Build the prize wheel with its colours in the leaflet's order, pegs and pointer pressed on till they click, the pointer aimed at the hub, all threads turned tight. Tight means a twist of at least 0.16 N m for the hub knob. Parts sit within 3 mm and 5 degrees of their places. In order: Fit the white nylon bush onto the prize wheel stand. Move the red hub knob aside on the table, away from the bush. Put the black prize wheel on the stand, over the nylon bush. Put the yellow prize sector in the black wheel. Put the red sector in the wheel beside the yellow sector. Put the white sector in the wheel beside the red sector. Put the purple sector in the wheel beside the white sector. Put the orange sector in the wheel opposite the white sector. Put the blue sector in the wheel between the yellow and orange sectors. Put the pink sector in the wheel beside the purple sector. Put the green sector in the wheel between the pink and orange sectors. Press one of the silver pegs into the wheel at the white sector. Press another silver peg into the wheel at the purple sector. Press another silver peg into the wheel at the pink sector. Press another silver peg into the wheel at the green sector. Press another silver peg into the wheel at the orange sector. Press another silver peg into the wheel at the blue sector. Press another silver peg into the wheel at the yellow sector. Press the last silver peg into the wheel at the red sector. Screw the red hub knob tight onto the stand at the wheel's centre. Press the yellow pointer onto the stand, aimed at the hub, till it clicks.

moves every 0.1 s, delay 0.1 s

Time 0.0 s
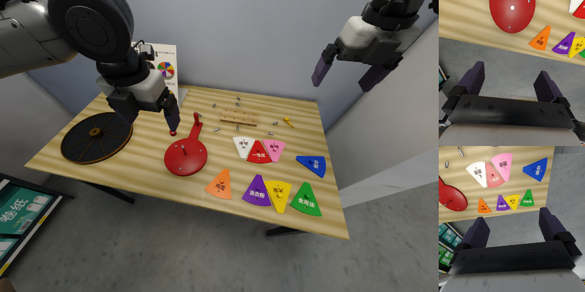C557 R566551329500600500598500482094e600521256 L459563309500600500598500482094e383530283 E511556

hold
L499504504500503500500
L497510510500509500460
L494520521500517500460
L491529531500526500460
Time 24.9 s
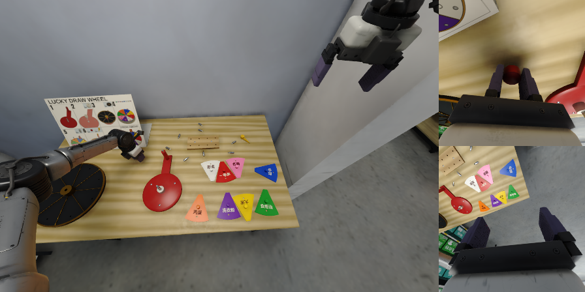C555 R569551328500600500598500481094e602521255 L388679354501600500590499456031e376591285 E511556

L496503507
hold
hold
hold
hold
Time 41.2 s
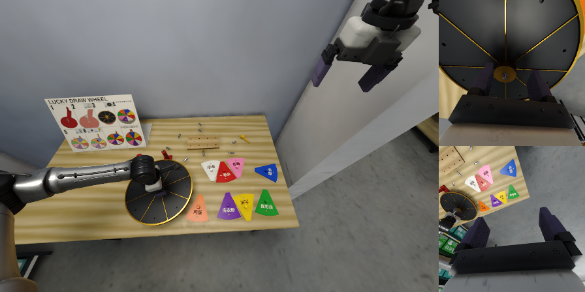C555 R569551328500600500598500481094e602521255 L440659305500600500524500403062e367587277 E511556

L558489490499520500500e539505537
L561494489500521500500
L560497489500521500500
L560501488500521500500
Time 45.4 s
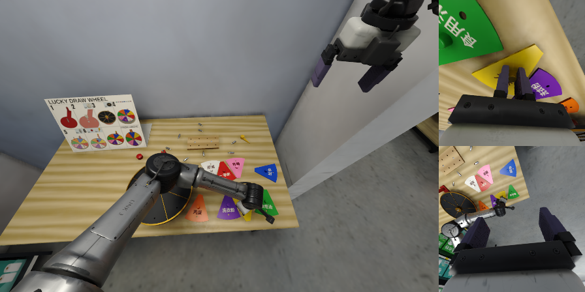C555 R569551328500600500598500481094e602521255 L530683288500600500420500440015e454609299 E511556

L493485503
L485477506
L471471512500501500500
L459469516
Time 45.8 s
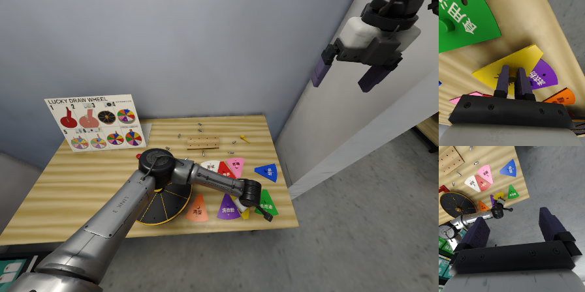C555 R569551328500600500598500481094e602521255 L524674291500600500420500440015e446604303 E511556

L449472520500501500500
L444476522e443476506
L441479523499501501500e441474502
L440482523499502501500
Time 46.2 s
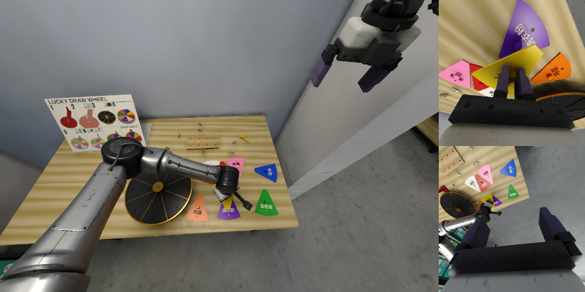C555 R569551328500600500598500481094e602521255 L501663300500600500419500442015e423594306 E511556

L440485524
L439487524500501500500
L439489524500501500500
L439491524e449483479
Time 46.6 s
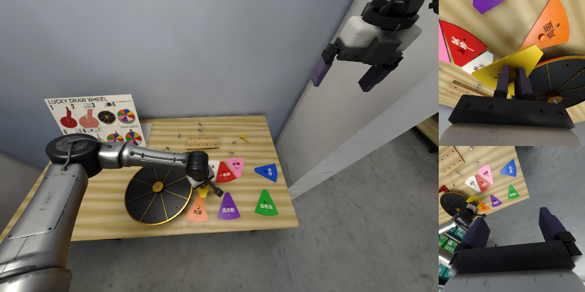C555 R569551328500600500598500481094e602521255 L475657310500600500418500443015e398586300 E511556

L439494524500501500500e454484477
L439496524
L439499524500501501500
L439503524500502501500
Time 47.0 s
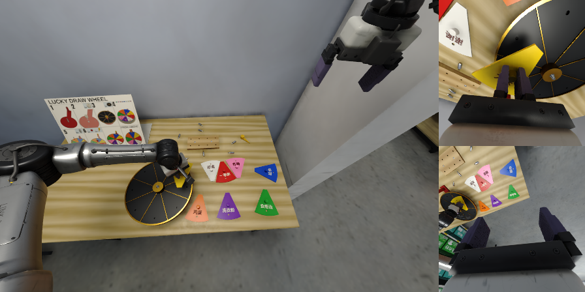C555 R569551328500600500598500481094e602521255 L449655320500600499417500444015e379581290 E511556

L445510521
L454516518
L470517512
L484514507501501500500
